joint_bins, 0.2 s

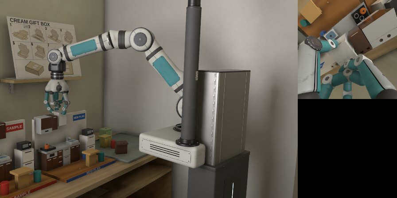R joints -32 32 75 0 72 23, 588 331 265, 1 0 -100, 99 15 1, 42, tips 0 -44 147, -13 4 121, 12 18 147, -13 18 147, 20 7 93. Torso joints 636. Base. Camera -687 1110 534, 66 -74 -14, -74 -67 3

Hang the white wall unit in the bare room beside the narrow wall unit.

129 132 123 130 130 128 46 128 132 127 128 128 128 127 126 126 129 126 128 128 128 128 128 128 128 128
